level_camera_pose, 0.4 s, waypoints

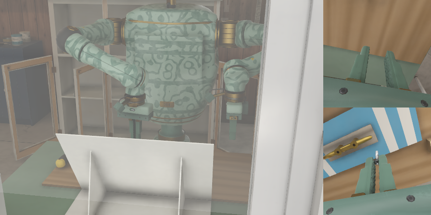R -87 536 1198, 0 100 1, -94 -1 33, 8. L 237 520 1186, 1 100 0, 15 0 99, 25. Base. Camera 681, 0 34 94, 100 0 0
R478634550500600501406499533008 L559630547501600500515500599025 B500500500

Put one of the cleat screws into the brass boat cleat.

R488638542500600501401500516000
